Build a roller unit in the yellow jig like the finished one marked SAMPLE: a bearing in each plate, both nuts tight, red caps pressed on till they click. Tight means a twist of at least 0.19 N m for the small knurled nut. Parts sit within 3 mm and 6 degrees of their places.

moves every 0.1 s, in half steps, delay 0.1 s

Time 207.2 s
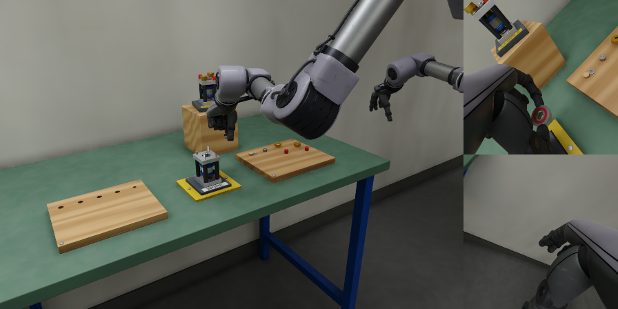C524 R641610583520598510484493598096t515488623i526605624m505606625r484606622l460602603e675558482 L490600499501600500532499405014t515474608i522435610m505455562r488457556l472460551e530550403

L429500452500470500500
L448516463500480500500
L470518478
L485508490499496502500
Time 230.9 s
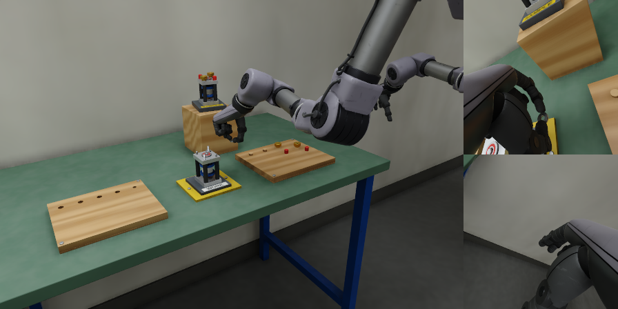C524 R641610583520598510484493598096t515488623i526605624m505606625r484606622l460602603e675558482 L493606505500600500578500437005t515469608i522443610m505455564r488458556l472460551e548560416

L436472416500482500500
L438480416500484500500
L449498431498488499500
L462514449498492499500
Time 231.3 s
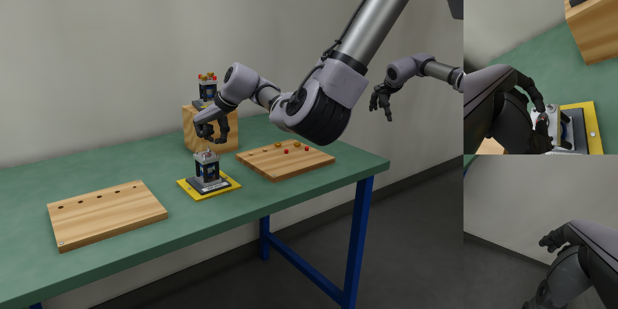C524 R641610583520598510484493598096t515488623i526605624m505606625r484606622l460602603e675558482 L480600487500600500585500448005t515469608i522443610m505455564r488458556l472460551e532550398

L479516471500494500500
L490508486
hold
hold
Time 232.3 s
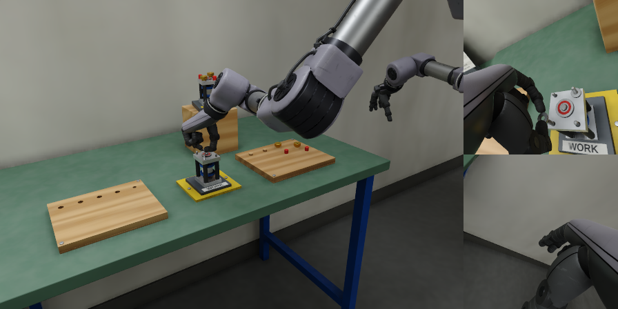C524 R641610583520597510484493598096t515488623i526605624m505606625r484606622l460602603e675558482 L475603480500600500588500452005t515469608i522443610m505455563r488457556l472460551e527545392

L501512498
L500512500
L500510500
L500510500
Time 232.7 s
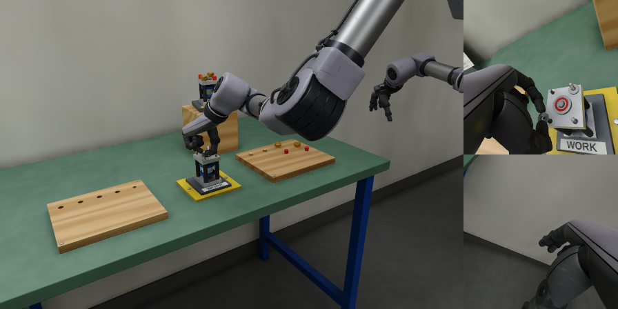C524 R641610583520597510484493598096t515488623i526605624m505606625r484606622l460602603e675558482 L475605479501600500588500452005t516469609i522443610m505455563r488457555l472460551e529546392

L500512500
L500512500
L500512500
L500512500
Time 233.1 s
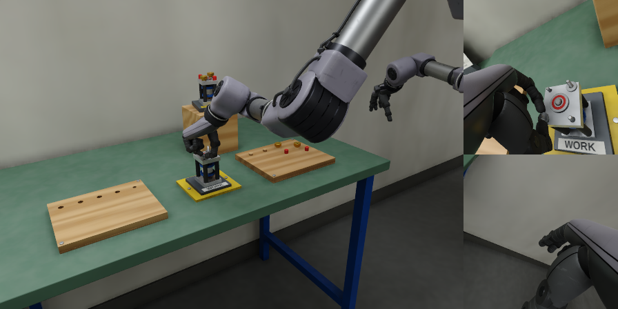C524 R641610583520597510484493598096t515488623i526605624m505606625r484606622l460602603e675558482 L475607479501600500588499452005t516469609i522443610m505455563r488457555l472460551e530548393

L500512500
L500508500
L500500500
hold
hold
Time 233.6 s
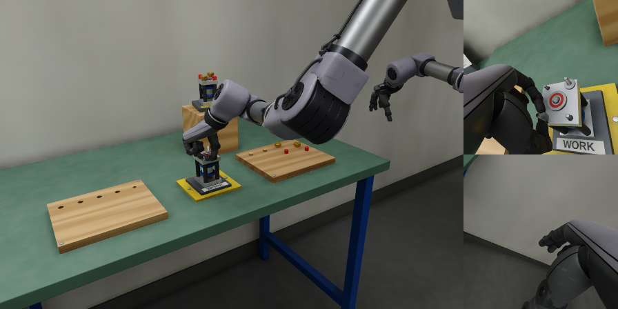C524 R641610583520597510484493598096t515488623i526605624m505606625r484606622l460602603e675558482 L475609479500600500588500452005t516469609i522443610m505455563r488457555l472460551e531549394

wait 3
Lt502495498
Lt501497499i500503499
Lt499500500i500499500
Lt500501500
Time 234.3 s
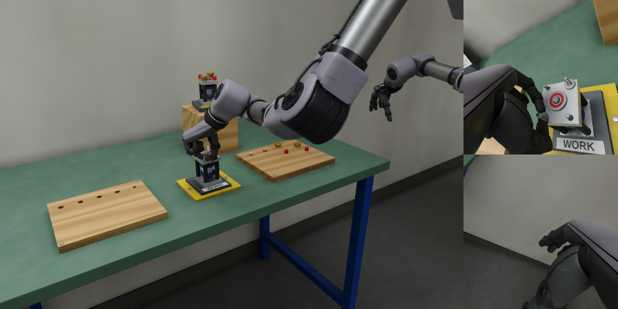C524 R641610583520597510484493598096t515488623i526605624m505606625r484606622l460602603e675558482 L475609479500600500588500452005t516469609i522443610m505455563r488457555l472460551e531549394

hold
Lt500502500i500498500
Lt500502500i500498500
Lt500505500i501494500m500500501r500501501l500500501
Lt500505500i501492500m500501505r500502505l500501504
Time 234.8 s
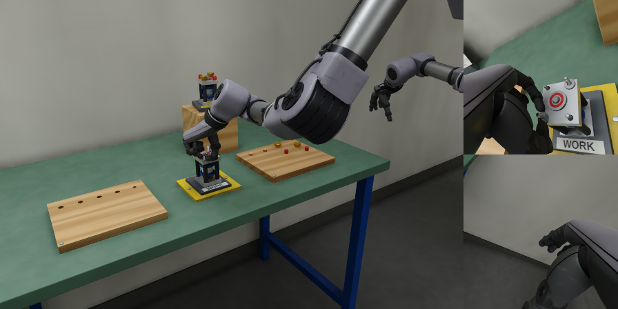C524 R641610583520597510484493598096t515488623i526605624m505606625r484606622l460602603e675558482 L475609479500600500588500452008t516471609i522440610m505455563r488457555l472460551e531549394

Lt500503500m500500506l501502505
Lt499500500i500497500m500500506r500501505l501502505
L500486500t500499500m500500505r500501505l500501504
L500466500m500501504r500501505
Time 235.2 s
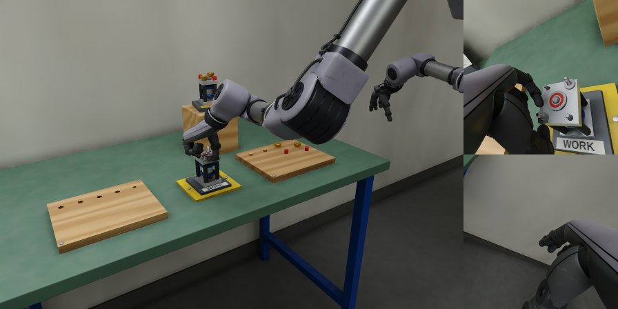C524 R641610583520597510484493598096t515488623i526605624m505606625r484606622l460602603e675558482 L475609479501600500588499452015t515474609i523433610m505455570r489459561l473462557e531549394

L500448500m500501503
L501438498l500500501
L501450498m500500501r500500501
L500478500500500500500
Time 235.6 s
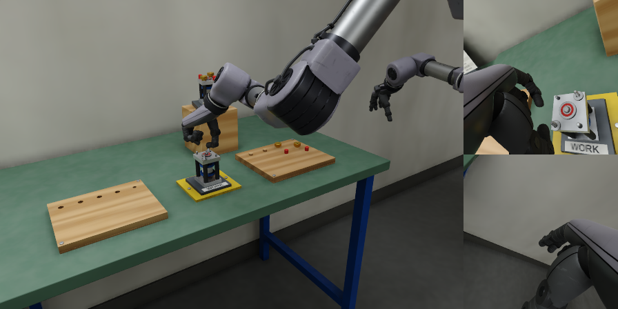C524 R641610583520598510484493598096t515488623i526605624m505606625r484606622l460602603e675558482 L475597479500600500588500452014t515474608i523433610m505456574r489460565l473462559e525543390

hold
hold
hold
hold
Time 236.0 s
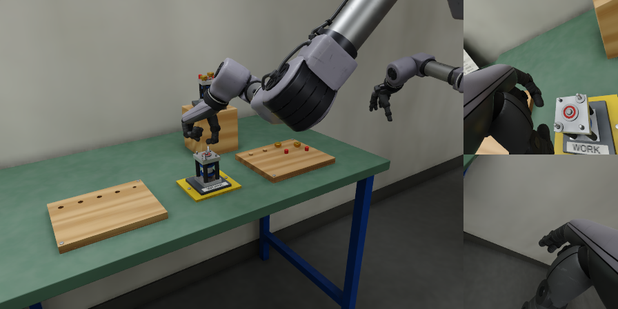C524 R641610583520597510484493598096t515488623i526605624m505606625r484606622l460602603e675558482 L475596479500600500588500452014t515474608i523433610m505456574r489460566l473462559e523541389

hold
Lt500503504i500495506m500500505
L500498500t499514513i501483515m500497524
Lt500526515i502470514m500475543
Lt500531509i503470506m500443542
Lt500524502i502483500m500443524
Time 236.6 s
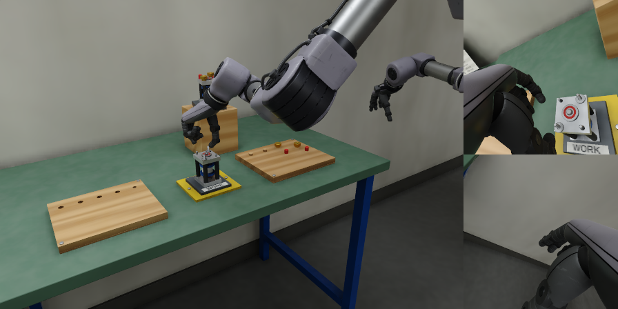C524 R641610583520597510484493598096t515488623i526605624m505606625r484606622l460602603e675558482 L475596479500600500588500452041t515488621i524414625m505451601r489460566l473462559e523541389

Li501493499m500467505
Li500497499m500487499
hold
Lm500497500
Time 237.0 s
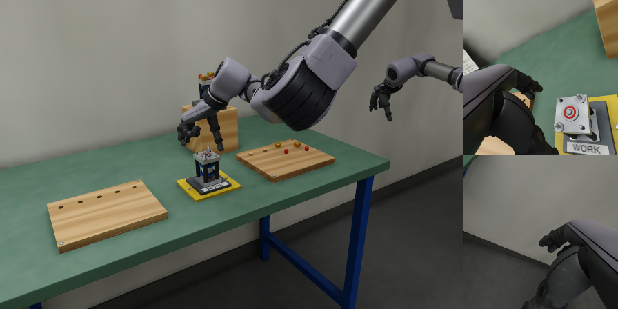C524 R641610583520597510484493598096t515488623i526605624m505606625r484606622l460602603e675558482 L475596479500600500588500452096t515512623i526395624m505396625r489460566l473462559e523541389

hold
hold
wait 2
L516496519500508500500t500494501i500501500m500503500
L536494541500516500500t500490501i500504500m500506500
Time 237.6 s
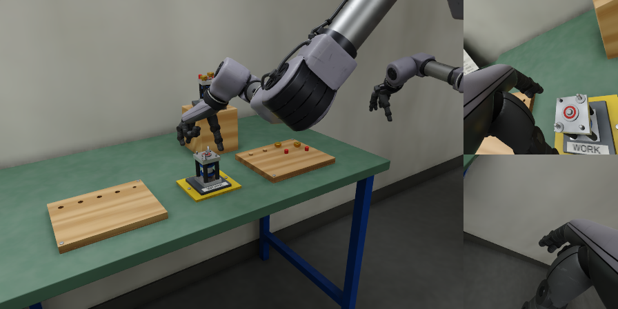C524 R641610583520597510484493598096t515488623i526605624m505606625r484606622l460602603e675558482 L475596480500600500587500451096t515512623i526398626m505394625r489460566l473462559e523541389

L558502562500528500500t500488501i499506500m500509501
L570512576500540500500t500489500i500505498m500510500
L574516581500546500500t500490500i500504498m500511500
L572518581500548500500t500490500i500505499m500511500
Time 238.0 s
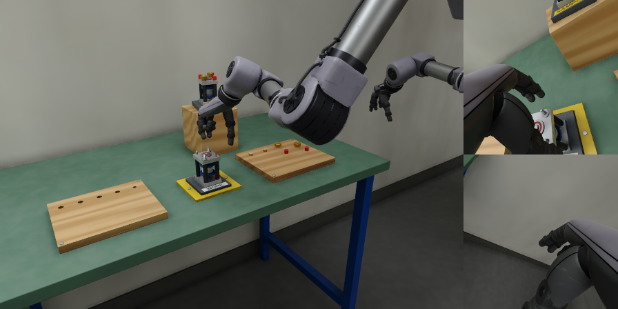C524 R641610583520597510484493598096t515488623i526605624m505606625r484606622l460602603e675558482 L488597494500600500573500432076t515497624i525408626m505405625r489460566l473462559e532551398

L572522581500548500500t500489500i499507500m500511500
L571524578500546500500t500489500i499510500m500511500
L572524576500546500500t500489500i499510500m500511500
L572524576500546500500t500497500i499510500m500510500
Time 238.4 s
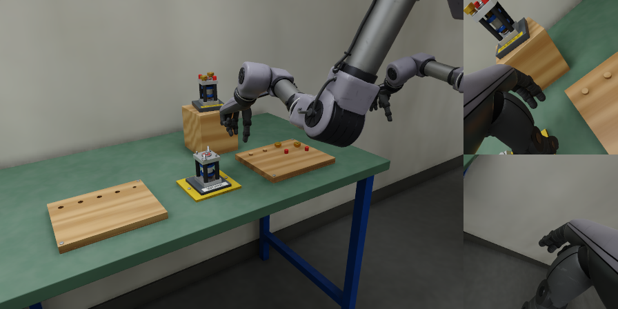C524 R641610583520597510484493598096t515488623i526605624m505606625r484606622l460602603e675558482 L504602511500600499545499411051t515484624i524417625m505419625r489460566l473462559e545560414

L571524578503546499500t500498500m500505500
L571526578503546499500t500498500i500505500m500504500
L569528577500546500500t501500500i500501500m500501500
L570530576500546500500t501495499i500503499m500504499r500500499l500500499
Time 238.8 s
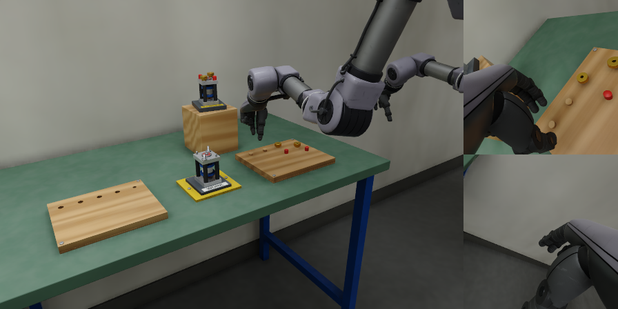C524 R641610583520597510484493598096t515488623i526605624m505606625r484606622l460602603e675558482 L519608528500600500511500401039t515480624i523426625m505427625r489460566l473462559e555562430

L568532575500546500500t500499500i500502500m500501500r500501500l500501500
L567534572500544500500t500497500m500501500r500500499l500501500
L553532558500528500500t499501500m500499500r500500501l500500501
L538530542500514500500i500501500m500499500
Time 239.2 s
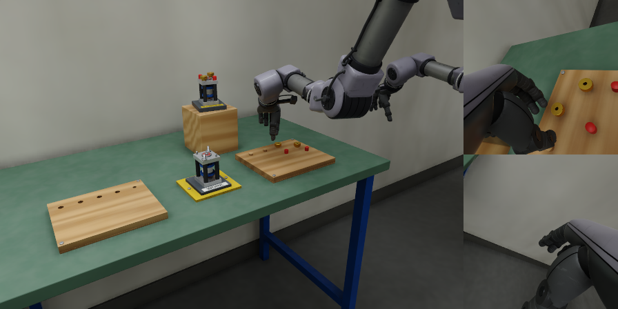C524 R641610583520597511484493598096t515488623i526605624m505606625r484606622l460602603e675558482 L533615544500600499479500402034t515477624i523427625m505429625r489460565l473463559e561558448

L520520520t500501500
hold
hold
hold
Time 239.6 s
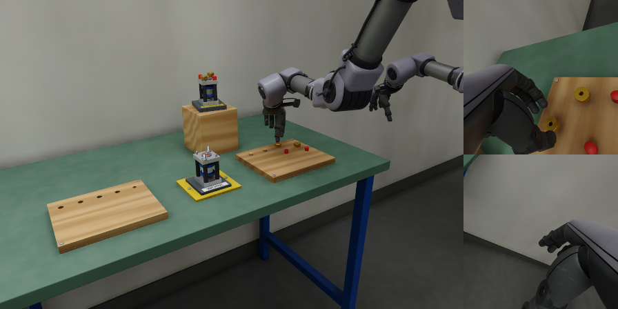C524 R641610583520597510484493598096t515488623i526605624m505606625r484606622l460602603e675558482 L537618548500600499476499403035t515478624i523428625m505428625r489460566l473463560e564555455

L500514500503500499500
L500528500
L500532500
L502526501500498500500
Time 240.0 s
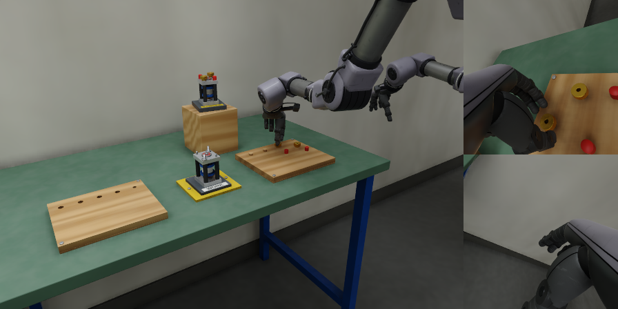C524 R641610583520597510484493598096t515488623i526605624m505606625r484606622l460602603e675558482 L537622548500600500476500403035t515478624i523428625m505428625r489460566l473463560e563555455

L502516501
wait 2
Lt500499500i500501500m500501500
Lt500496500i500505500m500504500
Lt500496500
